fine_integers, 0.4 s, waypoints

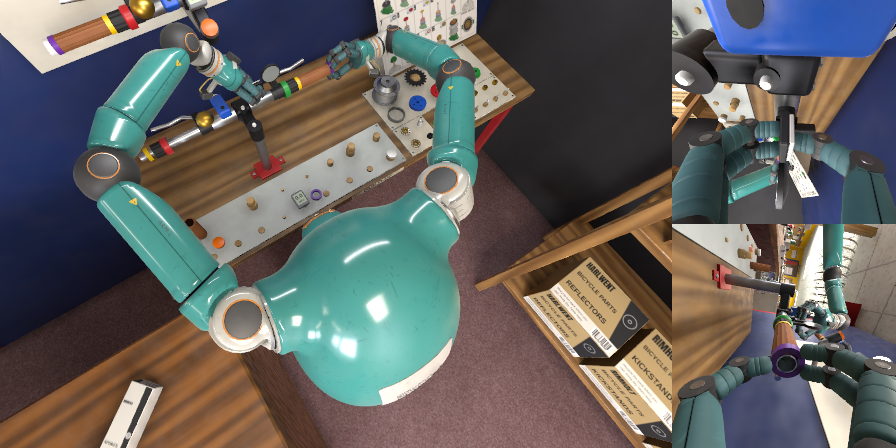R 568 -267 180, 0 100 3, -22 -3 98, 25, tips 0 -19 130, 12 23 131, -12 23 131. L 564 -49 225, 0 -53 -85, 100 0 -1, 6, tips 0 14 129, 12 -10 130, -12 -10 131. Base. Camera -67 134 932, 28 -21 -94, -54 -84 3
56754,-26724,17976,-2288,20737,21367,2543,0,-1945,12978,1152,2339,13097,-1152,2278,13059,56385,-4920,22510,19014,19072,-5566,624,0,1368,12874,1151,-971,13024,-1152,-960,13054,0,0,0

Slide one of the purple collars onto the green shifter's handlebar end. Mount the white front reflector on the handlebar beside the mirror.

56817,-26801,17956,-2274,20740,21360,4081,0,-3061,13113,1151,3236,13104,-1151,3182,13070,56452,-4892,20632,19189,19231,-5458,0,0,-720,11360,1152,835,11812,-1151,841,11833,-4,3,-3
